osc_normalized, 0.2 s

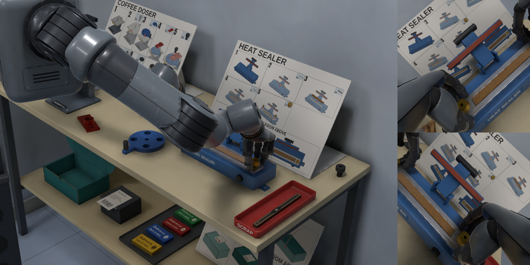R 591 -117 71, 0 -2 -100, 84 54 -1, 36, tips 17 20 124, 26 73 125, 6 73 125, -13 40 66. L 505 96 74, 1 -3 -100, -97 -24 0, 36, tips 17 -21 123, 26 -73 125, 6 -73 125, -13 -41 67. Base. Camera -170 -1378 1001, 37 79 -50, 91 -41 2

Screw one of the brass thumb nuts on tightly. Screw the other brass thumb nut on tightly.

[0.000, -0.001, 0.002, 0.000, 0.011, 0.400, 0.25, 0.000, 0.000, 0.000, 0.000, 0.000, 0.000, 0.000, 0.000, 0.000, 0.000, 0.000, 0.000, 0.002, 0.003, 0.002, -0.003, 0.002, 0.400, 0.25, 0.000, 0.000, 0.000, 0.000, 0.000, 0.000, 0.000, 0.000, 0.000, 0.000, 0.000, 0.000, 0.000, 0.000, 0.000]
